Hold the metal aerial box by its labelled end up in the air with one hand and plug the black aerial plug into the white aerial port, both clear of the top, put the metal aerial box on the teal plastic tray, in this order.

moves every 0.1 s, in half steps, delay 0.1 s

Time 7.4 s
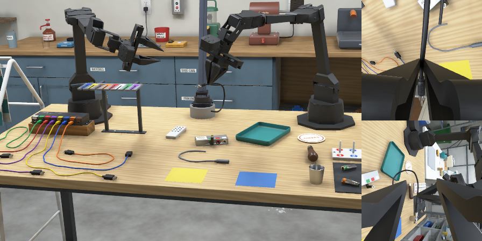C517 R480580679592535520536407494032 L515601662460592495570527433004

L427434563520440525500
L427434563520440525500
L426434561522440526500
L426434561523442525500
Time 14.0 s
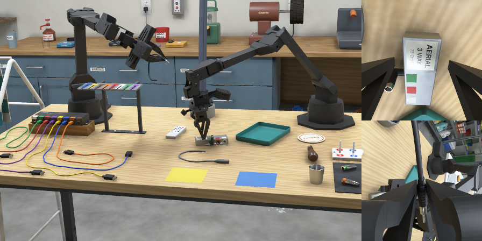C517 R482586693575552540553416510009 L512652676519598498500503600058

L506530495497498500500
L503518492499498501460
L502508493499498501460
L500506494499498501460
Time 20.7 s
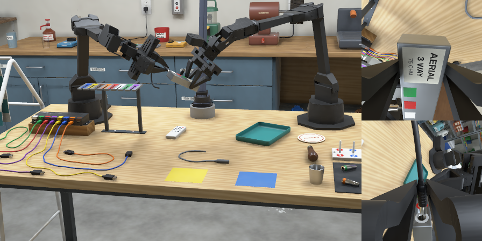C517 R485591679575550544555417501009 L499605673436576489534515407039

R497476503495502494500
R491472505493502493500
R490472507
hold
R494474497495502494500
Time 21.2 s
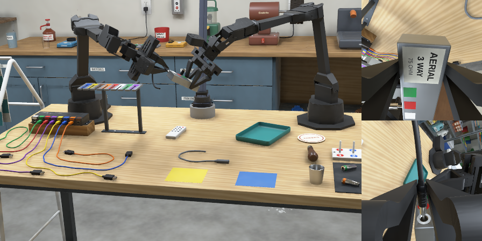C517 R484592679575549544554416501009 L499605673437577489534515407039

R502476490496502496500
R503478492
hold
hold
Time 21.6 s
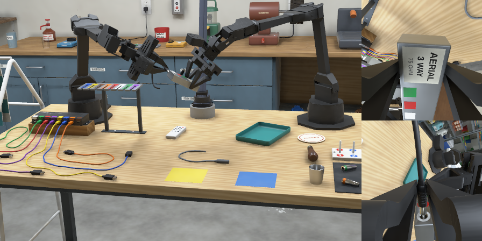C517 R484591679576549543554416501009 L499605673437577489534515407039

R502480496
R502480493 L500456503
R503486489497498494500 L491448522495504513500
R505490482 L482440545495510515500
R499494473499496493500 L475438564495514515500
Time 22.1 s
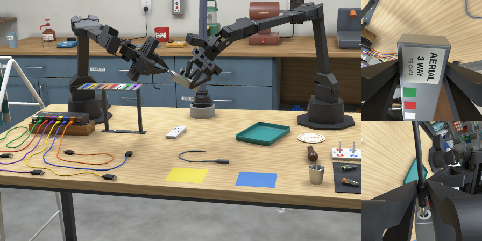C517 R485592678575549544554416501009 L498605673436576489534515407039

R494496464499498496500 L471436583498518516500
R487496460502498496500 L467436594498520516500
R483494456501498499500 L466434601498522516500
R480494453506498500500 L464436605
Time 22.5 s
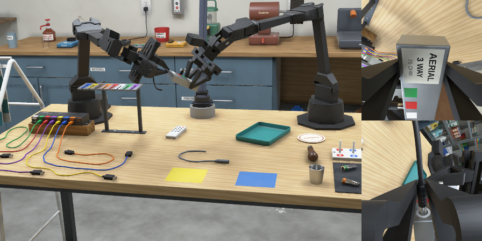C517 R485592677573547549553415502009 L498605673436576489534516407040

R479492454504500502500 L464438608498524516500
R486492461499508501500 L464434611
R492492469490518501500 L463430612
R498494474487524501500 L461426613497526517500
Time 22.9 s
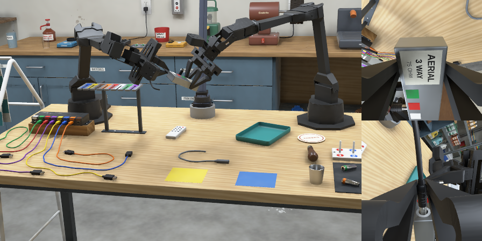C517 R485592675570545555554416501009 L498605674436576489534516407041

R501496475487528501500 L460424615
R495496466494520500500 L460424618
R490498457501508499500 L460428620497528517500
R483498453507500499500 L459430623
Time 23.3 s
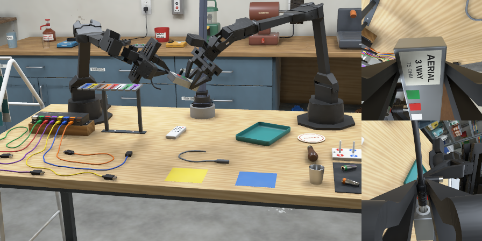C517 R485592674573548549555417499009 L499605674436577490535516408041

R480498453506496500500 L459432626497530517500
R483500461496504498500 L457428626
R487496468486514497500 L457426620495528518500
R493490481483516497500 L466432590494522517500
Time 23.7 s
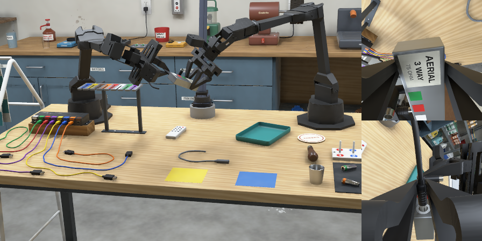C517 R485592672570546555555417499009 L499606674436577490534517408042

R496478496485512495500 L479440550494514514500
R497468508487504495500 L492446518493506513500
R499462517490498495500 L502452493493500510500
R501456521492496494500 L511456476493496510500
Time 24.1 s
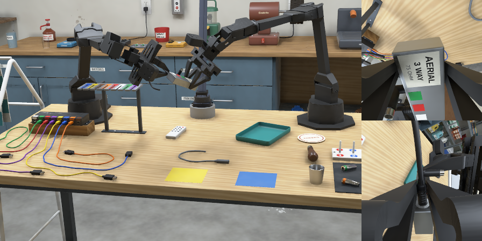C517 R485593672572547551555416500009 L498605675436576491533516407042

R502454526492494494500 L514458465493492507500
R504456521492496494500 L509456472494494508500
R502460517 L503456486494496508500
L502456493495498510500
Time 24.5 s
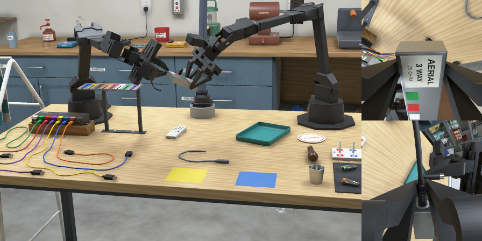C517 R485593673572547551555416501009 L499605674436576489534515407040

hold
hold
R503464509493498493515 L499464499497498508500
R501466504 L496472504497500506500
R490464493496500493500 L494474505
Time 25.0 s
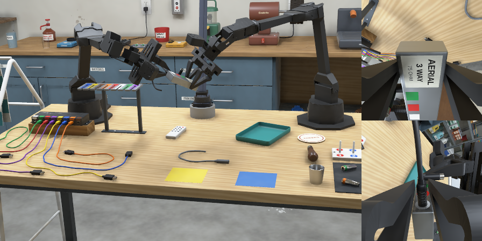C517 R485593673572547551555416501019 L499605674436576489534515407040

R476458484497502494500
R454444483496502496500 L494474505498500507500
R434430491493504496500 L497474506
R425424508492502494500 L517474509501494504500
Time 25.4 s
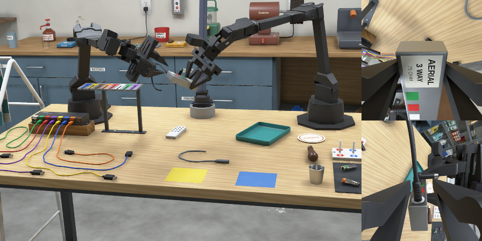C517 R482589672572546552554416501024 L499605674437577489534515407040

R424416527 L539476515504488502500
R431420540492498494500 L567484525507482496500
R438430542 L590492534509476492500
R448438538 L606510540512472489500
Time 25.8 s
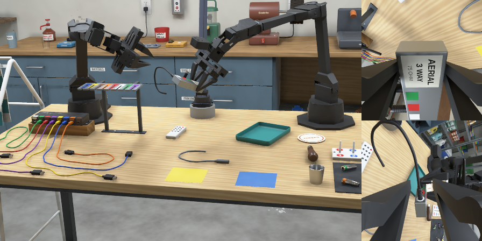C517 R471582674572547551554416501024 L505608676441580488542517411040

R458444531 L615520540512470486500
R472454523 L619526539512468486500
L621528538510468485500
L619530539510466485500
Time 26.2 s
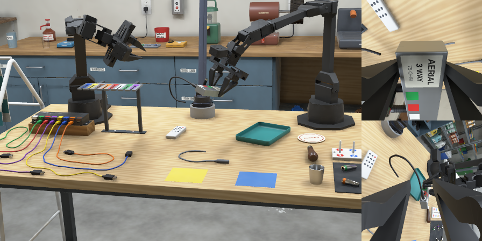C517 R465578677572546551554416501024 L526617682454588485561519423040

L618532540508466485500
L616534542508466485500
L616538542505466485500
L615542540505464485500
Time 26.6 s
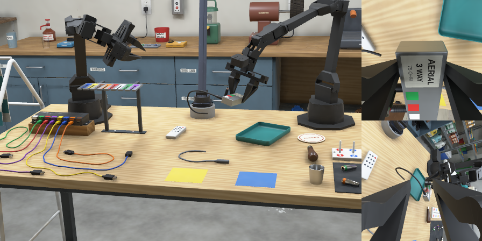C517 R465578677572546551554416501024 L545625688468593483578515439040

L611548539505464485500
L592560531503466483500
L570572522503468483500
L544572511500474486500
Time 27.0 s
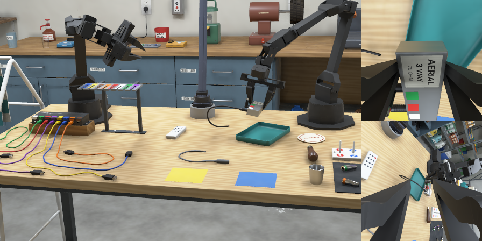C517 R465578677572546551554416501024 L560634693481596481589509455040

L520562503499482490500
L506540500499490496500
L497518500499496499500
hold
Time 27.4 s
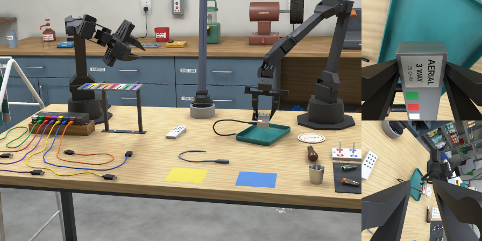C517 R465578677572546551554416501024 L565644694489597480594503465040

hold
hold
L497506503497502500500
L500516506
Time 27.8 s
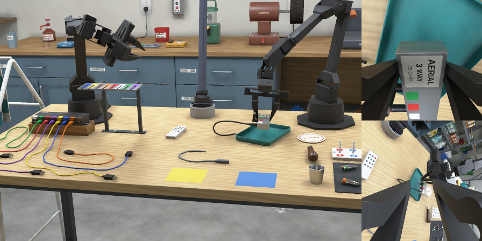C517 R465578677572546551554416501024 L565645694490597480594503465040

L503530509497502497500
L501540510497502497500
L498546507497502497500
L497546506
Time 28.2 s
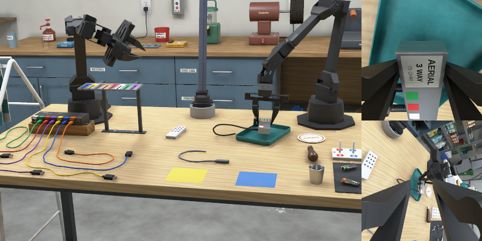C517 R465578677572546551554416501024 L566651695492597479594500465040

L496538504
L496526501
L496514501
L500512503500502500518
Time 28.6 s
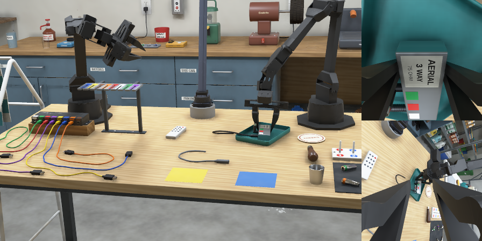C517 R465578677572546551554416501024 L566655695492597478594500465040

hold
hold
L514514500502498493500
L516508502
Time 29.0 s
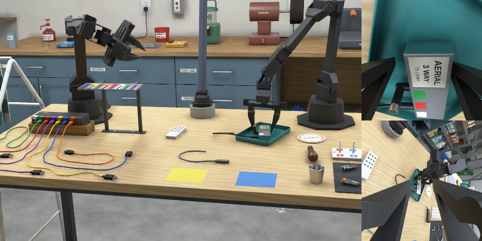C517 R465578677572546551554416501024 L564655695489597478593502463057

L510486505502498496500
L504458510501498499500
L498420516500500503500
L490388518
L491370520498504507500
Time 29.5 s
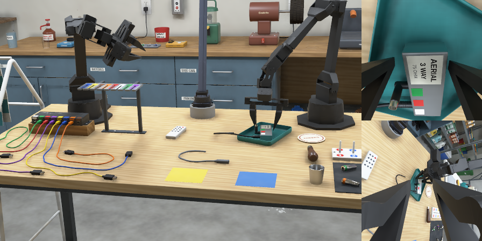C517 R465578677572546551554416501024 L566651696493597479594499465058

L495370518
L498388516
L497412511500502506500
L493442507
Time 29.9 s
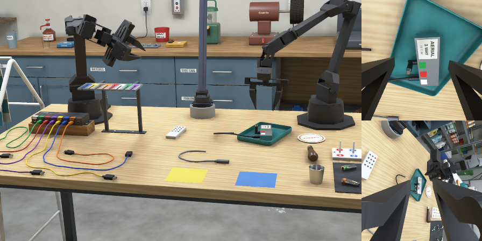C517 R465578677572546551554416501024 L567634699492597478593500464058

hold
L490476501
hold
hold
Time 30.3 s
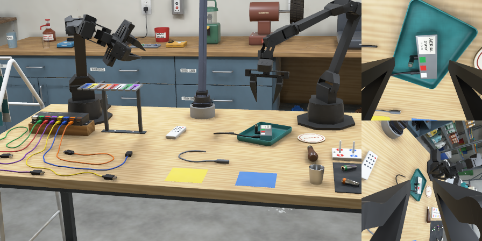C517 R465578677572546551554416501024 L567629700492597479593500464058

hold
hold
hold
hold
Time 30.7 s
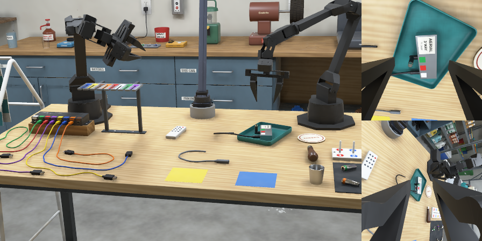C517 R465578677572546551554416501024 L567629700492597479593500464058

hold
hold
hold
hold
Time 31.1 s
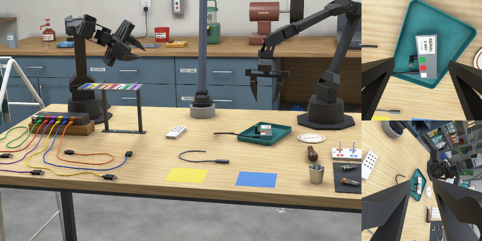C517 R465578677572546551554416501024 L567629700492597479593500464058

done
